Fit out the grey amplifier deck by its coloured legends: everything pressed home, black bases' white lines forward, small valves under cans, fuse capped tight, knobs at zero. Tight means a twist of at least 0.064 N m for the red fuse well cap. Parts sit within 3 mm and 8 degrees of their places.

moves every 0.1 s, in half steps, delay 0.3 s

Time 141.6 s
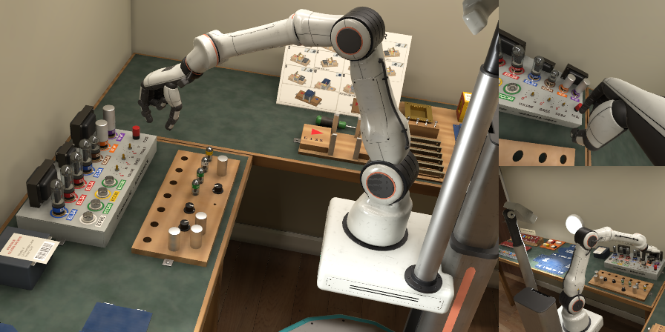C535 R456752649496600501412496547025t521534676i522598678m509562606r486557594l470555584e573648590

R580524473502526496500
R574522475502526496500
R563522479500522496500
R542524487500514496500
R521524494500508498500
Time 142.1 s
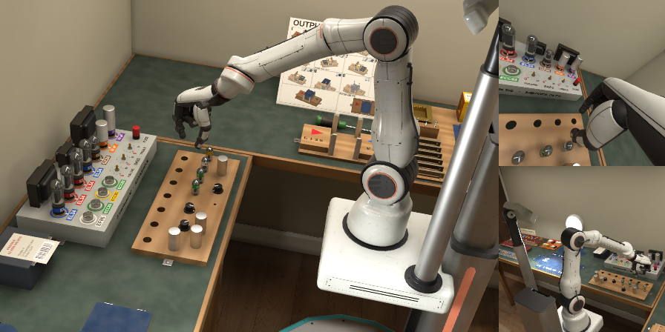C535 R479759641496600502427496568025t521534676i522598678m509562606r486557594l470555584e587642580

R506514499
hold
hold
hold
hold
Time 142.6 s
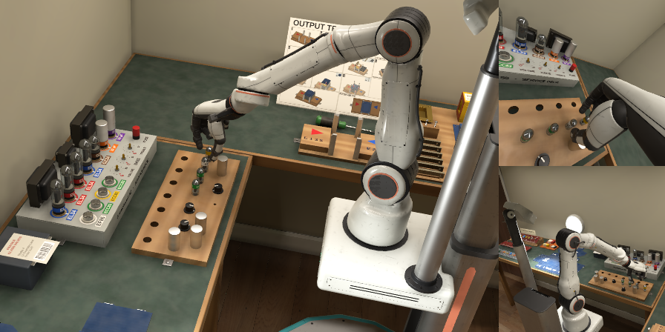C535 R489765637497600502436496576025t521534676i522598678m509562606r486557594l470555584e592641577

hold
R500500502
hold
hold
R502502500
R502518502
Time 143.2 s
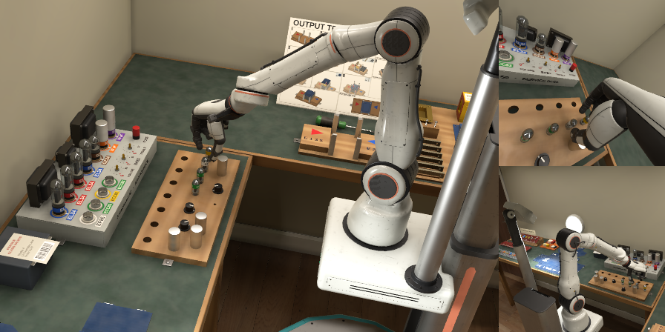C535 R489765637497600503435496576025t521534676i522598678m509562606r486557594l470555584e591641578

R500534502500500498500
R500540500
R500534500
R502520500
hold
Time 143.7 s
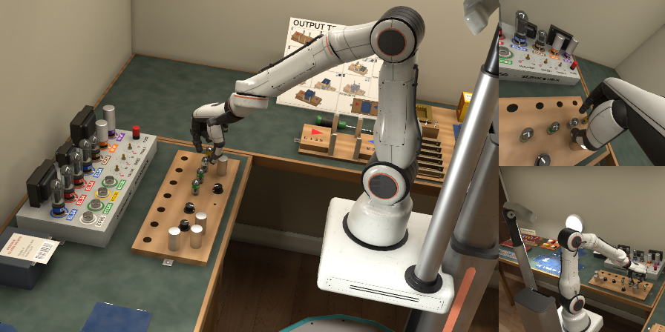C535 R489769638498600502435497576025t521534676i522598678m509562606r486557594l470555584e588642579

hold
hold
hold
R500498498t500504500i499495500
hold
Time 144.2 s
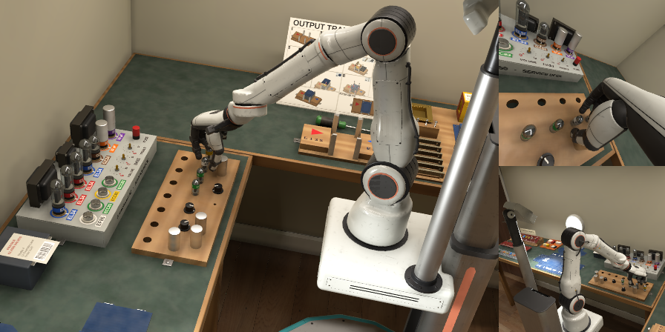C535 R489774638498600503435497576025t521534676i522598678m509562606r486557594l470555584e585643581

R500498498i500495500
Rt500503500i500494500
hold
Rt500503500i500494500
Rt500503500i501494500
Rt500503500i501494500
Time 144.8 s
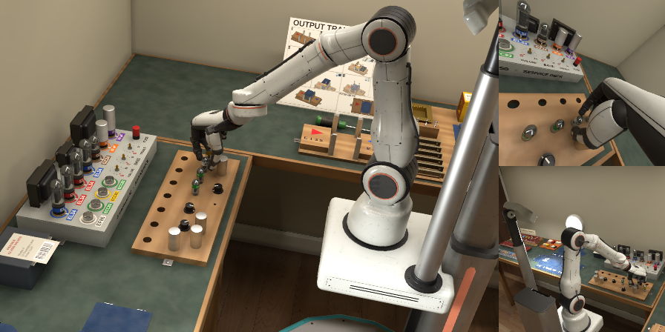C535 R488774637498600503435497576017t521539676i521592678m509562606r486557594l470555584e585643580

Rt500504500i501494500
Rt500504500i501494500
Rt500501500i500498499
Rt500508498i501490496m500500497r500500498l500500498
Rt502517495i503482493m500499495r500500496l501500496
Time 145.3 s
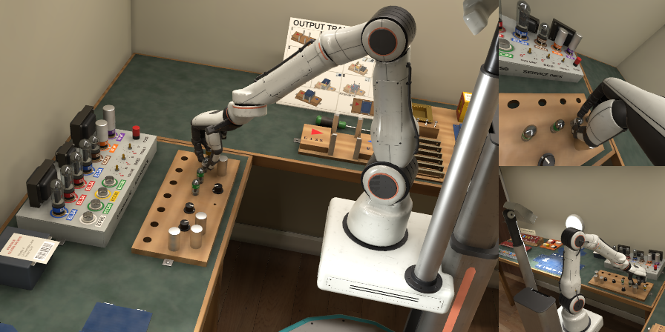C535 R488774637498600503435497576009t521543676i523583679m509562606r486557594l470555584e585643580

R502496500t502524492i504478491r500500496
R500480498m500500495r500500496l501501496
R497462494i504477491m500500495r500500496l501501496
R481454477t503522493m500500496r500501496
R461458457500498500500m500500496r500501496l500501497
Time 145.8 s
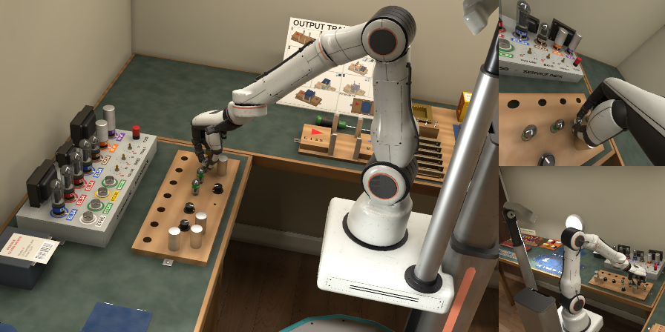C535 R488774637498600503435497576005t521545676i523581678m509561602r486557590l470555581e585643580

R443472441500494500500m500500496r500501496l500501497
R432484431498494500500t504522493m500500496r500501496l500501497
R427492425498494500500m500500496r499501497l500501497
R429492425500494500500
R429490425500494500500m500501497r499502498l500501499
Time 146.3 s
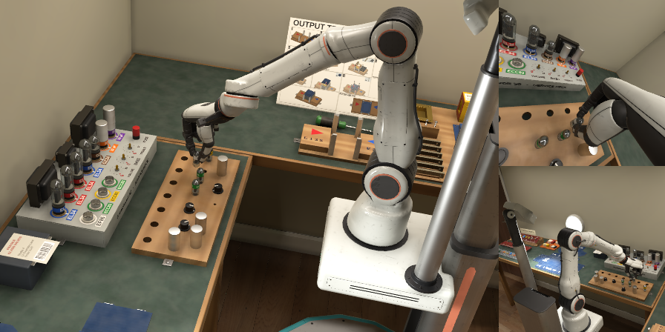C535 R480764629498600503434496575005t520545676i523581678m509562594r486558584l470557575e588642577

R430490427498494502500
R430490427498494502500
R429488425498494502500
R428488427498494502500
R430488427500494502500
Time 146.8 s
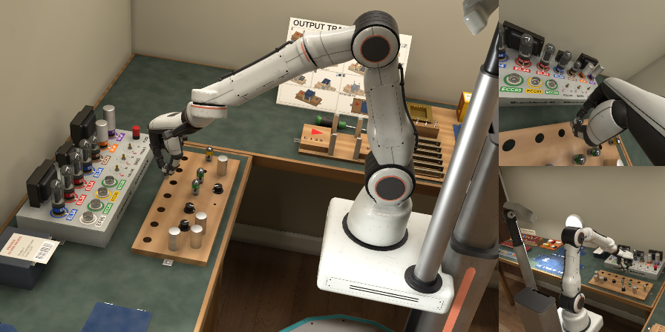C535 R460762608498600503430497572006t520545676i523581678m510563589r486560580l469559573e576645575

R432488427500494500500
R430488427498494502500t505522493m500501500r500501499
R432490429498494502500
R432488429500494502500
R437488434500496502500
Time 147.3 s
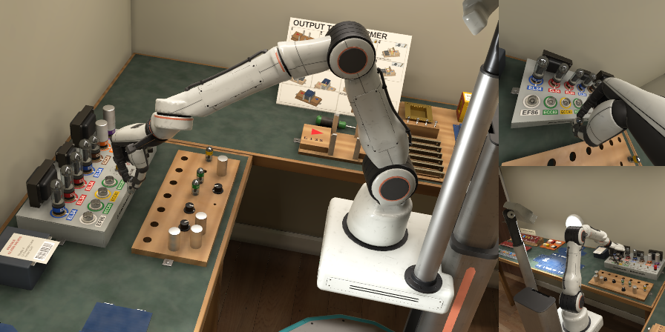C535 R440759587499600503427497568006t520545676i523581678m510563589r485560580l469559572e562650570

R446492443500496502500
R464506463
R484518484
R496514498
hold
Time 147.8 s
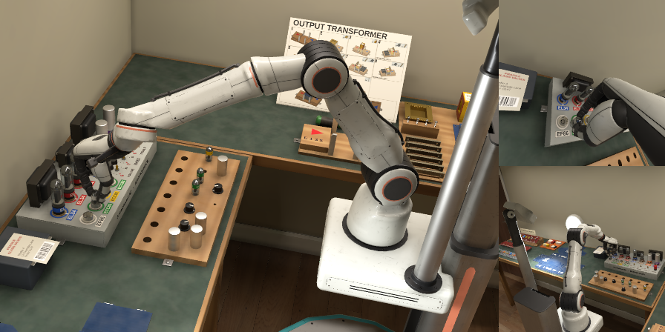C535 R422757568499600503424497565006t521545676i523581678m510564589r486561580l469559572e548659564

hold
hold
R502498500
hold
R502502502
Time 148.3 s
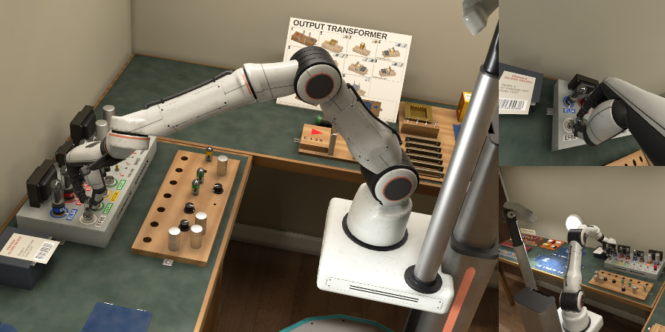C535 R419759566498600502423497564006t521545676i523581678m510564589r486561580l469559572e546662563

R499508506498498500500
R497514508
R499514506
R502510500500500502500
Rt505523493i503478492
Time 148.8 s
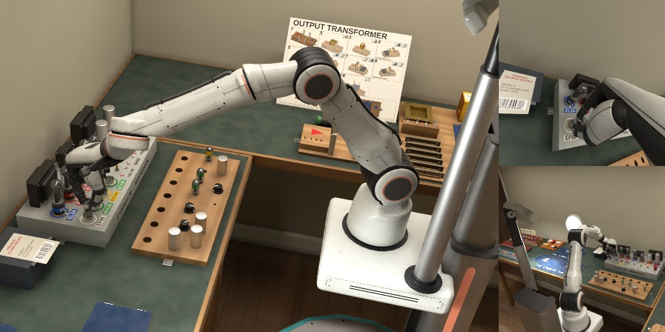C535 R419761566498600502423498564006t521545676i523581678m510564589r486561580l469559572e545662563

hold
R502500502
hold
R502506502t506533488i506466485
R502518502t507541482i508459479
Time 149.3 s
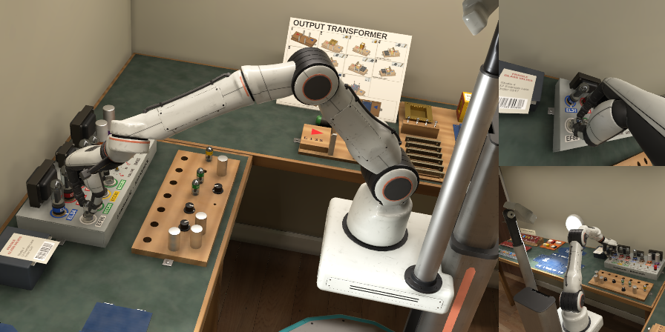C535 R418763566498600501423497564006t522545676i523581678m510564589r486561580l469559572e545662563

R504528502t507543481i508458478
R504536500i507457478
R504534500t507542482i508457478
Rt505542482
hold
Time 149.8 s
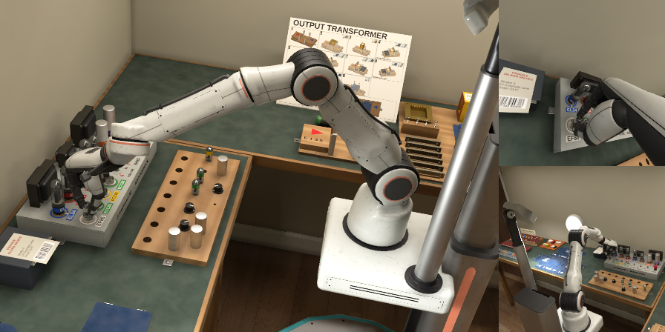C535 R418765566497600501423497564005t521546675i523581678m510564589r486561580l469559572e544663563

R504532502
hold
R504528502t502522493i504477491
R504524502t500501500i500499500
R504518502t500499500i500501500
R504510502t500499500i500501500
R502492500t500499500i500501500
